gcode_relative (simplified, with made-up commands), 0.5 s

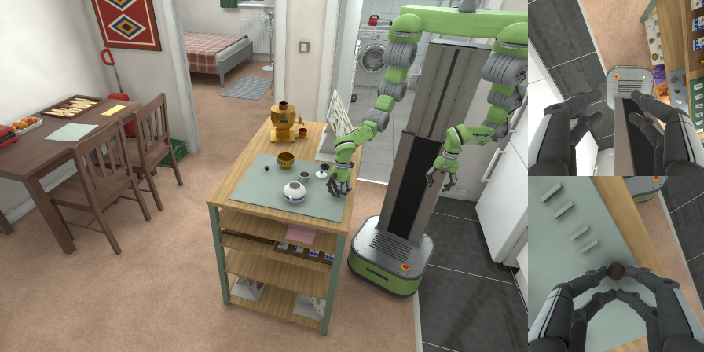R 515 -223 892, 0 0 -100, 17 99 0, 20, tips 19 -17 146, 18 19 146, -18 6 143, -18 -6 143. L 238 133 935, 0 0 -100, 0 -100 0, 40, tips 18 28 146, 18 -28 146, -18 -28 146, -18 28 146. Base. Camera 1587 211 1794, -63 -51 -58, -62 78 -2

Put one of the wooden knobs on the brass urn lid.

T1 G91 G1 X-9.4 Y-16.3 Z21.6 A0.1 B0.1 C-2.0 S5.3
T1 M100 (thumb) 0.0 -3.2 0.7
T1 M100 (index) 0.0 5.6 2.0
T1 M100 (middle) 0.0 5.1 1.8
T1 M100 (ring) 0.0 -5.1 1.8
T2 G91 G1 X0.0 Y0.0 Z0.0 A0.0 B0.0 C0.0 S39.9
